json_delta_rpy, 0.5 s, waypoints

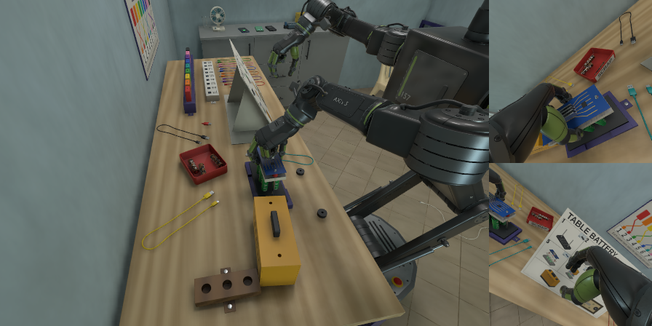R 381 -323 226, 0 2 -100, 100 -1 0, 36, tips 15 21 124, 23 72 125, 7 72 125, -10 40 66, -21 40 59. L 515 -2 116, 0 0 -100, -100 -1 0, 52, tips 15 -10 125, 24 -77 126, 7 -77 125, -10 -41 58, -21 -38 54. Base. Camera 671 503 566, -13 -73 -67, -98 18 0

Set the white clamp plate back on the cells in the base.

{"right": {"position": {"x": -0.1, "y": 0.2, "z": -0.2}, "grip": 0.38, "thumb": {"thumb_x": 0.1, "thumb_y": 0.0, "thumb_z": 0.0}, "middle": {"middle_x": 0.1, "middle_y": -0.5, "middle_z": -0.4}, "ring": {"ring_x": -0.1, "ring_y": -0.1, "ring_z": -0.3}, "little": {"little_x": 0.3, "little_y": 0.0, "little_z": 0.1}}, "left": {"position": {"x": -0.2, "y": -0.2, "z": -13.1}, "grip": 0.39, "thumb": {"thumb_x": 2.5, "thumb_y": -33.9, "thumb_z": -7.1}, "index": {"index_x": -1.7, "index_y": 17.6, "index_z": -3.4}, "middle": {"middle_x": -0.6, "middle_y": 16.4, "middle_z": -4.5}, "ring": {"ring_x": -0.2, "ring_y": -0.1, "ring_z": -0.5}, "little": {"little_x": 0.3, "little_y": 0.3, "little_z": 0.2}}}
